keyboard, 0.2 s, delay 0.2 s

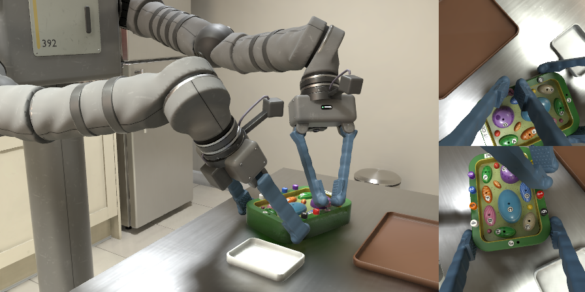R 81 290 663, 47 82 34, 58 0 -81, 111. L 172 259 665, 4 91 -42, -99 0 -10, 8. Camera 315, 0 26 97, 100 0 0

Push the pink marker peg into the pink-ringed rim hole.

R> x8 L> z15
